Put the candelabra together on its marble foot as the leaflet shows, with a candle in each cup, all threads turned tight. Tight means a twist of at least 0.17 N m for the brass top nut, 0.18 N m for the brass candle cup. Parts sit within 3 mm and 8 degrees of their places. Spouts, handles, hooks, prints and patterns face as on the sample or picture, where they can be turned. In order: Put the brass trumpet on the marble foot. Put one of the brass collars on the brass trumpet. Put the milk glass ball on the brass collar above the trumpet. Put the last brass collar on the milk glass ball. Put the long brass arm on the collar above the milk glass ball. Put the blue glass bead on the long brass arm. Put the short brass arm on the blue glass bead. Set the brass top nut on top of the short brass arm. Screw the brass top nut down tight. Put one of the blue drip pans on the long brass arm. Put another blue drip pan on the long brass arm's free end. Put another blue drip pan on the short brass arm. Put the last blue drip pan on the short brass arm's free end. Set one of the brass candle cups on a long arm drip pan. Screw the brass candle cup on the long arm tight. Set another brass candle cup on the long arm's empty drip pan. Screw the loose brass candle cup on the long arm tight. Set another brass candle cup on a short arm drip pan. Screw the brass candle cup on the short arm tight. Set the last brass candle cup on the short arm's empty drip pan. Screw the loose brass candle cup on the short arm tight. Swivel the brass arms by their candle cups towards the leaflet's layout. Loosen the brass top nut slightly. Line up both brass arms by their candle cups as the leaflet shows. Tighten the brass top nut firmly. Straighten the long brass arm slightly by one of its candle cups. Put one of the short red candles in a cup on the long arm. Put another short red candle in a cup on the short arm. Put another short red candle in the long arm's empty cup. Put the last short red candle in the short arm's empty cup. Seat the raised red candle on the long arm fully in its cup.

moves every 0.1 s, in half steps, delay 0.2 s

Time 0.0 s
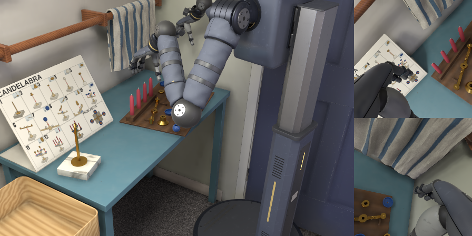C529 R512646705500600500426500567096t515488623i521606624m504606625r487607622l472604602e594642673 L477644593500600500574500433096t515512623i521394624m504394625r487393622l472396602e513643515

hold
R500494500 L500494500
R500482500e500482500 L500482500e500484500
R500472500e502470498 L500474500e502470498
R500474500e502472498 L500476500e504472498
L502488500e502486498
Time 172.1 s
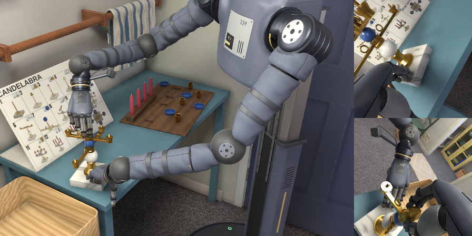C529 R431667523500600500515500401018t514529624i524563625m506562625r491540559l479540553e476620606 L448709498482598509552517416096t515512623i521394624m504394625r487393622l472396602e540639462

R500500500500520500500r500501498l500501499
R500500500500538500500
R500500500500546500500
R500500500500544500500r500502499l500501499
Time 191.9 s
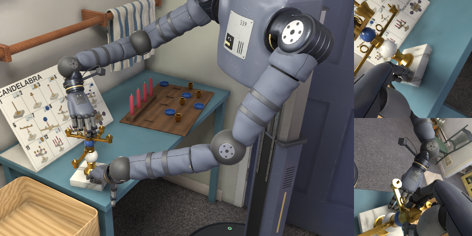C529 R432667523500600500549500413023t515525624i524563625m506563626r490540566l479539560e470615600 L448709498482598509552517416096t515512623i522394624m504393625r487393622l472396602e540639462

R498500500500502500500t501510498i499497498m499494498r500501498l500501498
R498500500500518500500t501510498i499496498r500500497l501500497
R498500500500538500500t501511498i499494499m499494498r500500497l501500497 Lm500504501
R498500500500546500500t501513497i499494499m500493498r500500497l501500497
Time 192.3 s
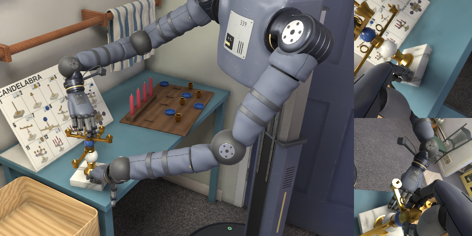C529 R432667523500600500547500412021t515527624i524562625m507563625r490540565l479539559e470615600 L448709498482598509552517416096t515512623i522394624m504393625r487393622l472396602e540639462

R498500500500544500500t501514496i499493498r500500497
R500500500498528500500r500500497l500500498
Rm500492497r500500497l500500498
Rt501513497l500500498
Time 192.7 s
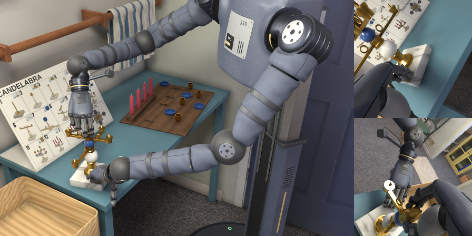C529 R432667523500600500518500402019t515528624i524562625m506563625r491540561l479539555e473617607 L448709498482598509552517416096t515512623i522394624m504394625r487393622l472396602e540639462

Lm501503501
R498500500502504500500r499501498l500501498
R498500500502520500500
R498500500500538500500
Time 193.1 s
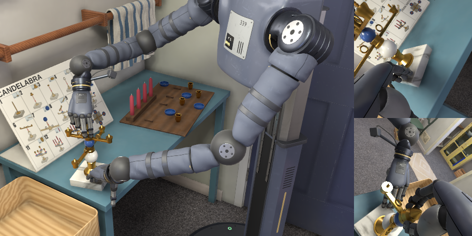C529 R432667523500600500514500401019t514528624i524561625m507563625r491540559l479539553e474617608 L448709498482598509552517416096t515512623i522394624m504394625r487393622l472396602e540639462

R498500502500546500500t502514496r500502499l500501499
R498500500500544500500
R498500500498528500500
hold
